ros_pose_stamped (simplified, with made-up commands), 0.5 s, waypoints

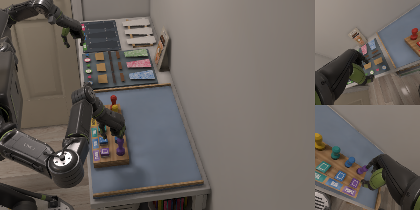R 430 -127 930, -8 1 -100, 100 1 -8, 27, tips 15 18 124, 16 77 127, 7 43 74, -10 40 66, -21 39 59. L 317 383 1029, 0 -1 -100, -99 -13 0, 27, tips 15 -18 124, 15 -76 126, 6 -44 74, -10 -40 66, -22 -39 59. Base. Camera 368 -1354 2046, 14 77 -62, 98 -17 1
right_pose: {position: {x: 0.4304, y: -0.1270, z: 0.9300}, orientation: {x: -0.705, y: -0.708, z: 0.023, w: 0.031}}
right_gripper: {position: 0.0267}
right_thumb: {thumb_x: 0.0149, thumb_y: 0.0184, thumb_z: 0.1240}
right_index: {index_x: 0.0155, index_y: 0.0766, index_z: 0.1265}
right_middle: {middle_x: 0.0066, middle_y: 0.0435, middle_z: 0.0743}
right_ring: {ring_x: -0.0099, ring_y: 0.0399, ring_z: 0.0657}
right_little: {little_x: -0.0215, little_y: 0.0392, little_z: 0.0594}
left_pose: {position: {x: 0.3169, y: 0.3831, z: 1.0286}, orientation: {x: 0.752, y: -0.659, z: 0.005, w: 0.004}}
left_gripper: {position: 0.0268}
left_thumb: {thumb_x: 0.0150, thumb_y: -0.0180, thumb_z: 0.1239}
left_index: {index_x: 0.0149, index_y: -0.0759, index_z: 0.1256}
left_middle: {middle_x: 0.0057, middle_y: -0.0436, middle_z: 0.0743}
left_ring: {ring_x: -0.0098, ring_y: -0.0401, ring_z: 0.0659}
left_little: {little_x: -0.0217, little_y: -0.0394, little_z: 0.0593}
base: {forward: 0.0000, left: 0.0000, turn_left: 0.000}

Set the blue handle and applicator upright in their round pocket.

right_pose: {position: {x: 0.4305, y: -0.1275, z: 0.9647}, orientation: {x: -0.704, y: -0.708, z: 0.038, w: 0.040}}
right_gripper: {position: 0.0263}
right_thumb: {thumb_x: 0.0149, thumb_y: 0.0185, thumb_z: 0.1239}
right_index: {index_x: 0.0146, index_y: 0.0767, index_z: 0.1259}
right_middle: {middle_x: 0.0062, middle_y: 0.0435, middle_z: 0.0737}
right_ring: {ring_x: -0.0099, ring_y: 0.0399, ring_z: 0.0658}
right_little: {little_x: -0.0213, little_y: 0.0388, little_z: 0.0590}
left_pose: {position: {x: 0.3184, y: 0.3832, z: 1.0285}, orientation: {x: 0.752, y: -0.659, z: 0.004, w: 0.004}}
left_gripper: {position: 0.0264}
left_thumb: {thumb_x: 0.0151, thumb_y: -0.0181, thumb_z: 0.1239}
left_index: {index_x: 0.0147, index_y: -0.0752, index_z: 0.1256}
left_middle: {middle_x: 0.0057, middle_y: -0.0437, middle_z: 0.0745}
left_ring: {ring_x: -0.0099, ring_y: -0.0402, ring_z: 0.0654}
left_little: {little_x: -0.0209, little_y: -0.0390, little_z: 0.0594}
